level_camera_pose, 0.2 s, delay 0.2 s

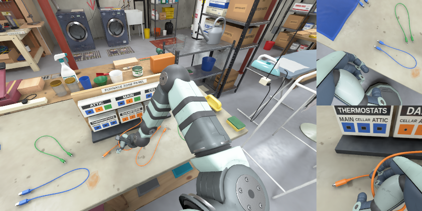R -209 623 347, -65 69 -32, -17 28 94, 20, tips 13 17 91, 14 62 92, 5 37 63, -8 33 56. L -519 340 -11, 71 59 38, 68 -72 -16, 22, tips 13 -15 91, 14 -63 91, 5 -37 63, -8 -34 56. Base. Head -43 43. Camera 685, 0 68 73, 100 0 0
R448656337435569468483528594020t500500500i500500500m500500500r500500500 L370585247571559538568428484022t500500500i500500500m500500500r500500500 B500500500 E500500

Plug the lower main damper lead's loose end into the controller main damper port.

R441656333446580474467508594020 L370585247571558538568428484022i499500500
